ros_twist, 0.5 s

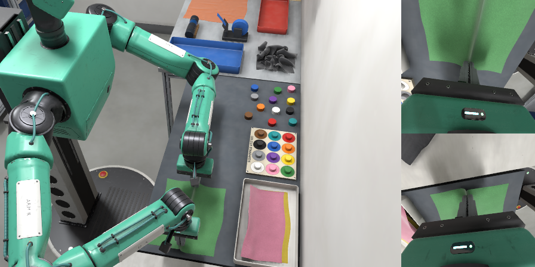R 481 -335 33, 0 0 -100, -100 -1 0, 2. L 484 -123 33, 0 0 -100, -100 0 0, 2. Base. Camera 637 -817 1092, -13 65 -75, 98 19 0

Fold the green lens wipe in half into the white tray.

right_twist: {linear: {x: 0.000, y: 0.000, z: 0.114}, angular: {x: 0.00, y: 0.00, z: 0.00}}
right_gripper: {position: 0.000}
left_twist: {linear: {x: 0.000, y: 0.001, z: 0.113}, angular: {x: 0.00, y: 0.00, z: 0.00}}
left_gripper: {position: 0.000}
cmd_vel: {linear: {x: 0.000, y: 0.000}, angular: {z: 0.000}}
